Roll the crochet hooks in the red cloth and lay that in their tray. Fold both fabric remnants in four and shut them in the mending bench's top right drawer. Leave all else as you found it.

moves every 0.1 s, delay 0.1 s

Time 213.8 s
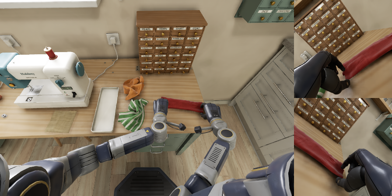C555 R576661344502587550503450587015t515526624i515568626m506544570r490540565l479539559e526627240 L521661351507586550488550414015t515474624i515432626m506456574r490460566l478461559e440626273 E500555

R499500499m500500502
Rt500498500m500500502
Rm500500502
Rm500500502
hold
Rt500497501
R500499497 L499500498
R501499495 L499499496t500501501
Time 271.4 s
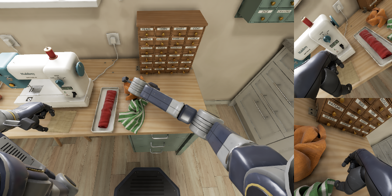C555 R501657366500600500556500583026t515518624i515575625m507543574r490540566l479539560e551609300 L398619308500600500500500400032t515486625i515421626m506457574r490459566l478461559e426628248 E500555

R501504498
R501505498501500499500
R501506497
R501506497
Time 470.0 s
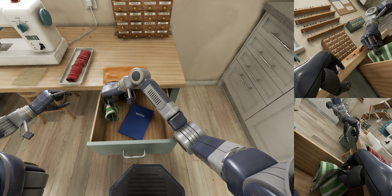C555 R452636336472596499404472498000t515539623i517554624m507545562r490543556l478542551e541615285 L406627335548567557457574449022t515479624i515427625m507456574r490460566l479461559e375568234 E500555

R500501499
hold
hold
hold
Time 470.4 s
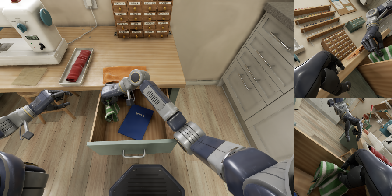C555 R452638336472596499404472497000t515539623i517554624m507545562r490543556l478542551e540615285 L406627335548567557457574449022t515479624i515427625m507456574r490460566l479461559e375568234 E500555

hold
R501498499
hold
hold
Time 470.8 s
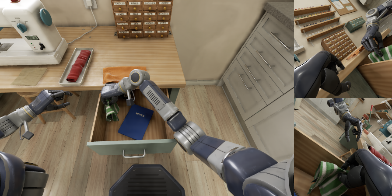C555 R452638336472596499404472497000t515539623i517554624m507545562r490543556l478542551e540615285 L406627335548567557457574449022t515479624i515427625m507456574r490460566l479461559e375568234 E500555

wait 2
R499500500
R498501500
R497502500
R496503500
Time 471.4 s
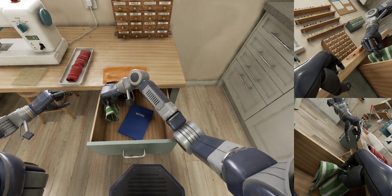C555 R451638336472596499404472497000t515539623i517554624m507545562r490543556l478542551e540615286 L406627335548567557457574449022t515479624i515427625m507456574r490460566l479461559e375568234 E500555

R496503500
R497503500
R497503500
R497503500500501500500
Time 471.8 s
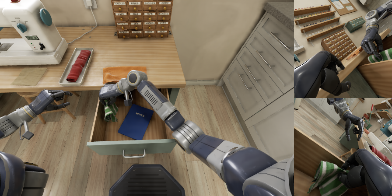C555 R449640337472596499404472497000t515539623i517554624m507545562r490543556l478542551e539615286 L406627335548567557457574449022t515479624i515427625m507456574r490460566l479461559e375568234 E500555

R497503500
R498504499
R498504499
R500504500
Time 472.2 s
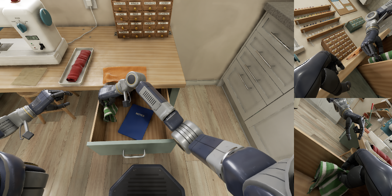C555 R448642337472596499404472498000t515539623i517554624m507545562r490543556l478542551e538614286 L406627335548567557457574449022t515479624i515427625m507456574r490460566l479461559e375568234 E500555

R501504501500500499500
R503504500
R504503499
R506502500
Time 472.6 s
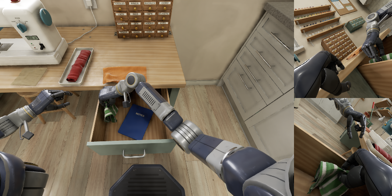C555 R448644337473596499404473498000t515539623i517554624m507545562r490543556l478542551e538614286 L406627335548567557457574449022t515479624i515427625m507456574r490460566l479461559e375568234 E500555

R506501500
R506502499500500499500
R506502499
R506502499
